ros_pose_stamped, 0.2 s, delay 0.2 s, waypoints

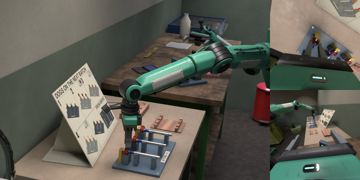R 591 -10 296, -19 98 -7, 98 19 7, 110. L 375 939 97, 0 0 -100, 65 -76 0, 21. Base. Camera -426 2154 812, 51 -79 -33, -83 -56 6
right_pose: {position: {x: 0.5910, y: -0.0095, z: 0.2963}, orientation: {x: -0.446, y: -0.580, z: -0.454, w: 0.509}}
right_gripper: {position: 0.1100}
left_pose: {position: {x: 0.3748, y: 0.9387, z: 0.0966}, orientation: {x: 0.939, y: 0.345, z: 0.001, w: 0.000}}
left_gripper: {position: 0.0213}
base: {forward: 0.0000, left: 0.0000, turn_left: 0.000}

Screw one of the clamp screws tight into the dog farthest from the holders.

right_pose: {position: {x: 0.5912, y: -0.0093, z: 0.2962}, orientation: {x: -0.445, y: -0.580, z: -0.454, w: 0.508}}
left_pose: {position: {x: 0.3754, y: 0.9389, z: 0.0966}, orientation: {x: 0.705, y: 0.709, z: 0.000, w: 0.000}}
base: {forward: 0.0004, left: -0.0001, turn_left: -0.001}
